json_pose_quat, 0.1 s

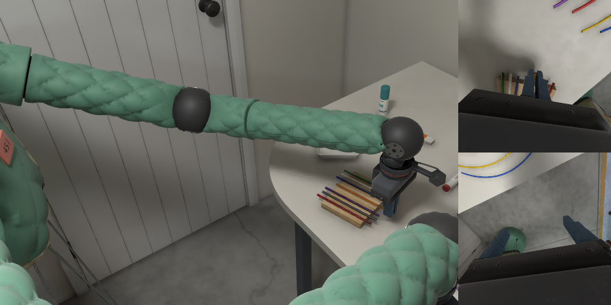R 680 -580 965, 0 0 -100, 0 -100 0, 110. L 880 -261 837, 0 0 -100, -92 -40 0, 5. Camera 337 -874 1692, 22 74 -64, 92 -37 -11
{"right": {"position": [0.680, -0.580, 0.965], "rotation": [0.001, -1.000, 0.000, 0.000], "gripper": 0.110}, "left": {"position": [0.880, -0.261, 0.837], "rotation": [0.002, -0.837, 0.548, -0.001], "gripper": 0.005}}

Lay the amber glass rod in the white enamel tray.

{"right": {"rotation": [0.000, -1.000, 0.000, 0.000]}, "left": {"position": [0.880, -0.261, 0.861], "rotation": [0.002, -0.837, 0.548, 0.000], "gripper": 0.000}}
